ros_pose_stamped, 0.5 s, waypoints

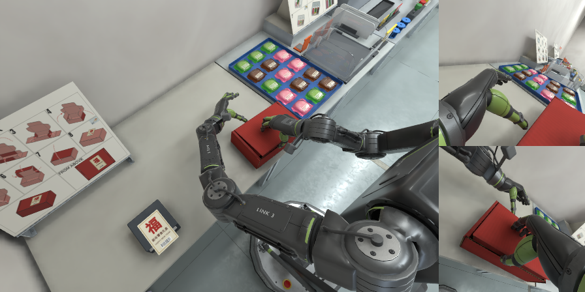R 408 8 878, 10 1 -99, 99 5 10, 73, tips 16 8 125, 20 93 125, 3 98 125, -12 86 122, -27 88 109. L 600 5 861, -17 -86 -49, -92 32 -24, 96, tips 17 15 122, 21 -104 125, 4 -106 125, -13 -107 121, -28 -104 102. Base. Camera 181 429 1597, 39 -29 -87, -60 -80 0
right_pose: {position: {x: 0.4078, y: 0.0083, z: 0.8782}, orientation: {x: 0.690, y: 0.722, z: 0.038, w: 0.034}}
right_gripper: {position: 0.0726}
right_thumb: {thumb_x: 0.0155, thumb_y: 0.0080, thumb_z: 0.1250}
right_index: {index_x: 0.0203, index_y: 0.0934, index_z: 0.1253}
right_middle: {middle_x: 0.0032, middle_y: 0.0978, middle_z: 0.1246}
right_ring: {ring_x: -0.0123, ring_y: 0.0857, ring_z: 0.1217}
right_little: {little_x: -0.0270, little_y: 0.0875, little_z: 0.1091}
left_pose: {position: {x: 0.5999, y: 0.0053, z: 0.8615}, orientation: {x: 0.449, y: -0.737, z: 0.372, w: 0.342}}
left_gripper: {position: 0.0960}
left_thumb: {thumb_x: 0.0170, thumb_y: 0.0145, thumb_z: 0.1220}
left_index: {index_x: 0.0207, index_y: -0.1042, index_z: 0.1247}
left_middle: {middle_x: 0.0043, middle_y: -0.1061, middle_z: 0.1250}
left_ring: {ring_x: -0.0128, ring_y: -0.1069, ring_z: 0.1212}
left_little: {little_x: -0.0282, little_y: -0.1042, little_z: 0.1023}
base: {forward: 0.0000, left: 0.0000, turn_left: 0.000}

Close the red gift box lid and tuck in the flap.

right_pose: {position: {x: 0.4023, y: 0.0091, z: 0.8632}, orientation: {x: 0.689, y: 0.723, z: 0.039, w: 0.037}}
right_gripper: {position: 0.0620}
right_thumb: {thumb_x: 0.0152, thumb_y: 0.0092, thumb_z: 0.1249}
right_index: {index_x: 0.0214, index_y: 0.0866, index_z: 0.1259}
right_middle: {middle_x: 0.0044, middle_y: 0.0871, middle_z: 0.1253}
right_ring: {ring_x: -0.0122, ring_y: 0.0837, ring_z: 0.1217}
right_little: {little_x: -0.0272, little_y: 0.0853, little_z: 0.1091}
left_pose: {position: {x: 0.6004, y: 0.0055, z: 0.8616}, orientation: {x: 0.449, y: -0.737, z: 0.372, w: 0.342}}
left_thumb: {thumb_x: 0.0150, thumb_y: 0.0120, thumb_z: 0.1230}
left_index: {index_x: 0.0207, index_y: -0.1058, index_z: 0.1245}
left_middle: {middle_x: 0.0043, middle_y: -0.1063, middle_z: 0.1250}
left_ring: {ring_x: -0.0127, ring_y: -0.1063, ring_z: 0.1214}
left_little: {little_x: -0.0277, little_y: -0.1037, little_z: 0.1025}
base: {forward: -0.0001, left: 0.0000, turn_left: 0.000}
